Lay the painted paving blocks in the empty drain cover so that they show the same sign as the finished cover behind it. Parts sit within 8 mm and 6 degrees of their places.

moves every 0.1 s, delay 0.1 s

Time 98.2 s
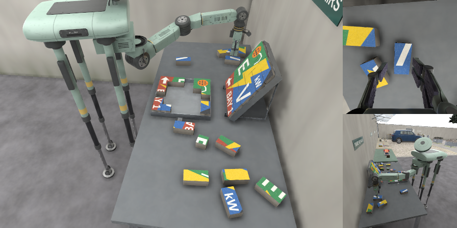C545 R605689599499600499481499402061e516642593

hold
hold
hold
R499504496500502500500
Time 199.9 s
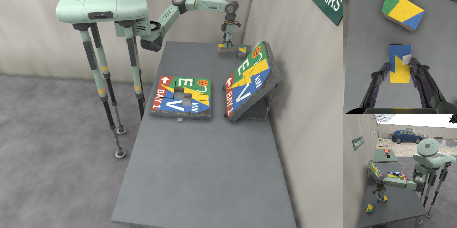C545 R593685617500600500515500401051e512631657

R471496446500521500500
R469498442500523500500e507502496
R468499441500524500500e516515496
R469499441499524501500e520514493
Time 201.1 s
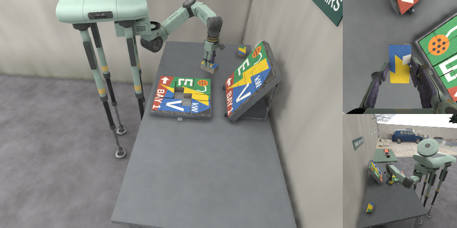C545 R554684547500600500425500434051e535630633

R470498442500523500500
R469498441499523501500e529509445
R468498440499523501500e530518440
R468499441499523500500e523513438
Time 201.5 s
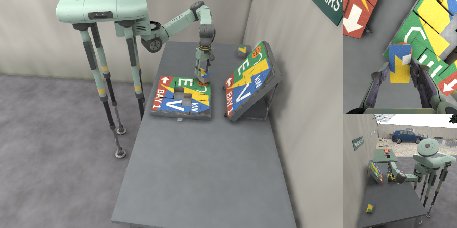C545 R540683523500600500407500462051e547633609

R470499443499523500500
R470499444500523500500
R474500450500520500500
R476500455499518500500
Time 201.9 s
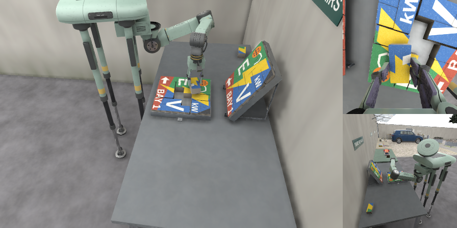C545 R527683500500600501400500494051e550633584

R482500466499514500500
R488500477499509500500
R494500488499505500500
R498500495
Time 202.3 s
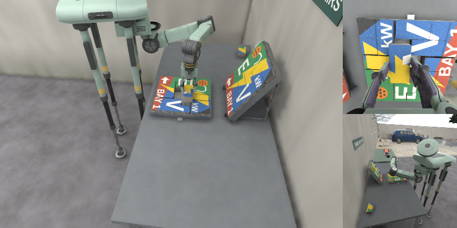C545 R519684487500600500401500512051e549634572

hold
hold
hold
R501500500501500504500
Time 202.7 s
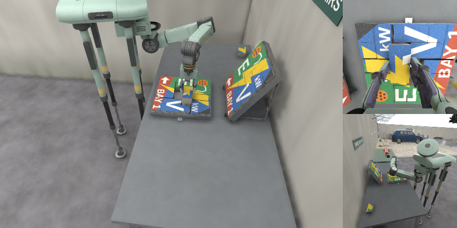C545 R519685486499600500401499513051e549634572

R501501500501500508500
R501503500501500510500
R501503500501500509500
R500504500
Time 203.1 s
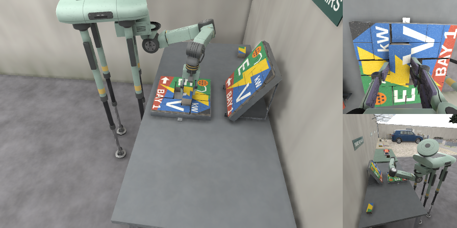C545 R520686486487599502402487513051e551639572

R500506500500500502500
R503504499
R506500499
R505498500
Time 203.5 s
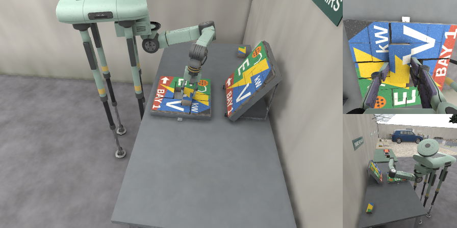C545 R521688486485599502402485513051e551641572

R502499500500500498500
R497501501499500491500
R493503501499500485500
R494506501499501487500
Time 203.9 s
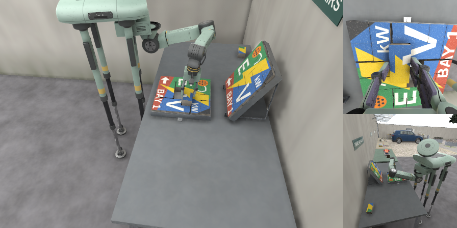C545 R519689486496600500401496513051e550637572

R498510500
R500513500
R501514500
R501510500
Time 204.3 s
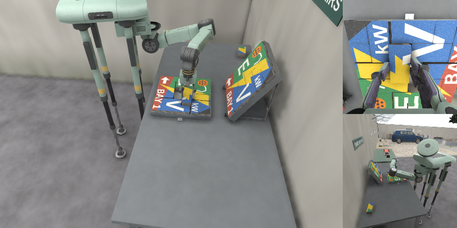C545 R519694486500600500401500514051e550638571

R501505501
hold
hold
R500499500
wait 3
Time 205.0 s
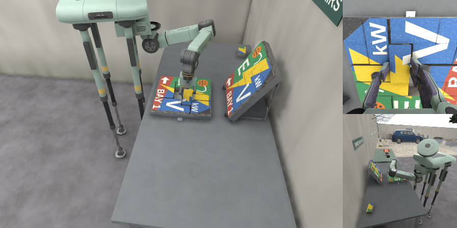C545 R519696486500600500401500514051e550639571

R500500500500500500510
hold
hold
R500500500
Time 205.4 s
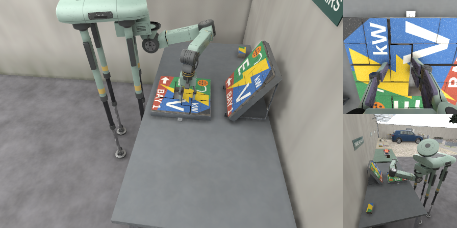C545 R519696486500600500401500513061e550639571

R500497500
R500493500
R502487504
R505482511
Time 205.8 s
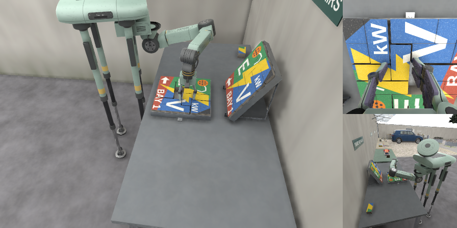C545 R519693487500600500401500514061e550637572

R510482524
R517489538500501500500
R524496549e504507554
R528500554500501500500
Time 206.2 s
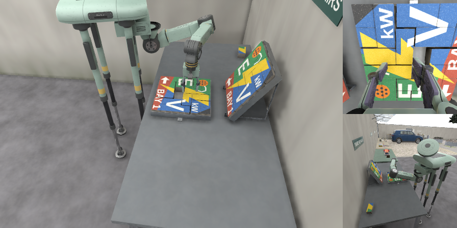C545 R528688504500600499401500514061e551637588

R531500556
R533500556501501500500
R535500555
R536501554501501500500
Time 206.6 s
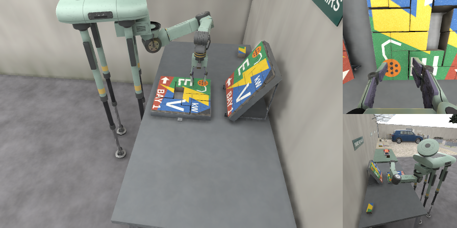C545 R540688524500600499401500516061e549641613

R537501554501501500500e477498552
R538500554501502500500e474495549
R539499553e476503543
R539500551e477503536
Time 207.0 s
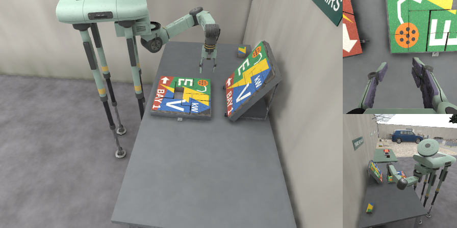C545 R558688548500600499402500518061e539643634

R540501551501501500500e475494531
R541500552e477495527
R541500551500501500500
R542500550500501500500
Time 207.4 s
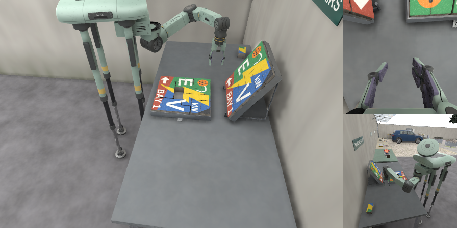C545 R575688569499600499402499519061e531642645

R543500551501501499500
R543500550501501499500
R543500550e493492504
R543500548501501499500e496489500
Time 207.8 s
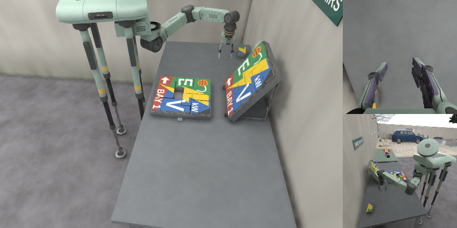C545 R594688590499600500402499520061e527644649

R544499548501501499500
R544500547
R545501548500501499500
R544501546
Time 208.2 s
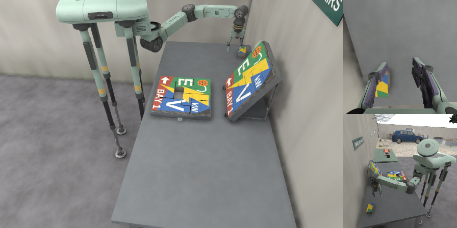C545 R610688607499600499402499522061e530643646

R542501543501501499500
R538502538
R531503530501501499500
R523503521
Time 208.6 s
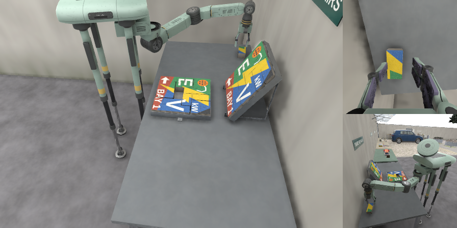C545 R625689624499600499403499523061e538645637

R515502512
R509502505
hold
R502501499
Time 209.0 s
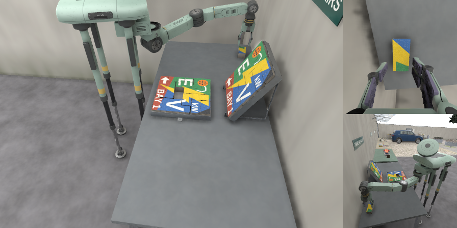C545 R630690627500600500403500523061e541645633

hold
hold
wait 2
R497504495500501500500
R494509491
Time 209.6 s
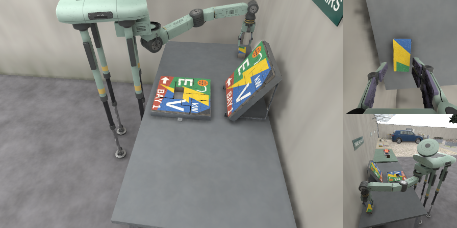C545 R630690627500600500403500523061e541646633

R495517491500501500500
R497521495
R499519497
R499513499
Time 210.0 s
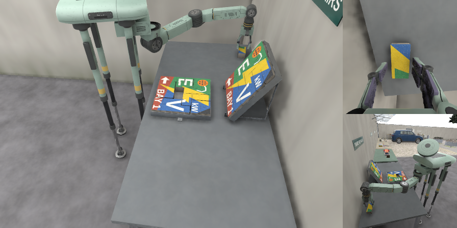C545 R628697624500600500403500525061e539649637

R500506500
hold
hold
hold
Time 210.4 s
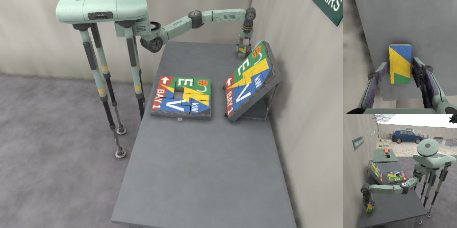C545 R628699624500600500403500525061e539650637

R500500500500500500482
hold
hold
hold
hold
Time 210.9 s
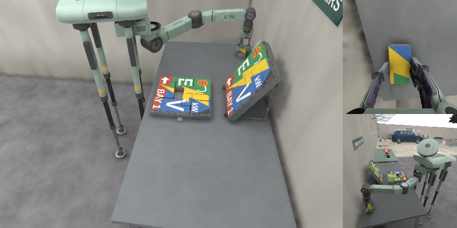C545 R628699624500600500403500525051e539650637

hold
R500497500
R500492500
R500482500500500500490
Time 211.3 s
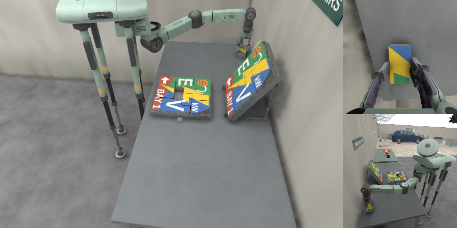C545 R628698624500600500403500525051e539650637

R500472500
R497467496
R491469491
R482476480
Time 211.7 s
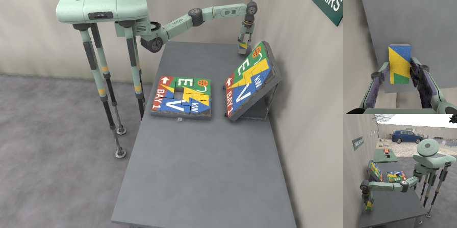C545 R625686621500600500403500525051e538644636

R470487469500499500500
R462494459
R457498454499499501500
R454498450499499501500
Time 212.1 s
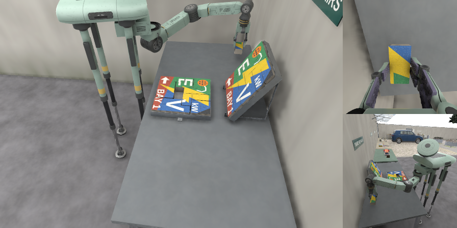C545 R609684605501600500403500523051e531641645

R452499450
R453499450499498501500
R454499450
R453499449
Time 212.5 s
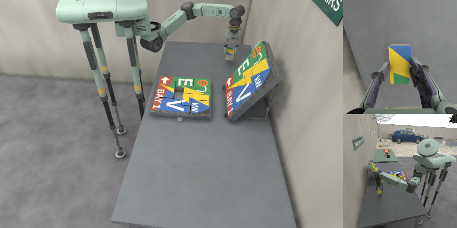C545 R592684587500600500402500521051e527639648

R454498451500499500500
R453498449500498500500
R453499449
R453499449499499501500
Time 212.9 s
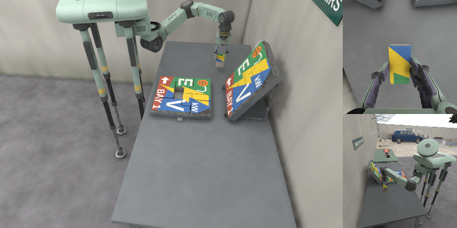C545 R572684567501600501402501520051e528634645

R454499450499499501500
R454498450499499501500
R453498448499499501500e523500470
R454498450499498500500e526504465
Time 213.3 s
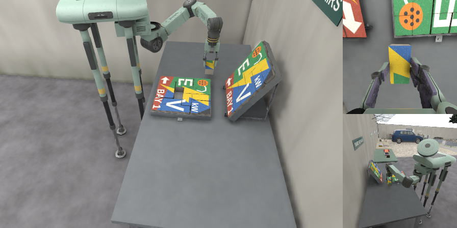C545 R553684547500600500402500518051e534631635

R453499449e524498460
R454499451500499500500e525500454
R453499450500499501500e524499448
R454499449e523504442
